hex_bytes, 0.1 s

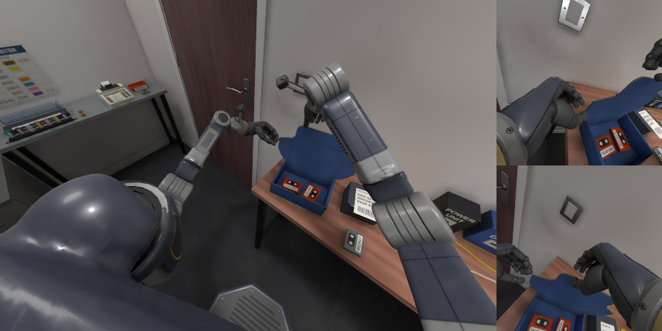R 204 318 492, 2 97 23, 51 -21 84, 16, tips 15 32 124, 21 63 125, 4 64 125, -12 64 122, -27 67 109. L 111 448 550, 74 50 -44, -51 0 -86, 14, tips 15 -32 124, 21 -61 126, 4 -61 125, -12 -62 122, -28 -64 109. Base. Camera 600, 0 74 67, 100 0 0

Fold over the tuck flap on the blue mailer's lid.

7FD80180B800800800CBE800800800800800800800800800800800800800800800800800800800800800DB6800800800800800800800800800800800800800800800800800800
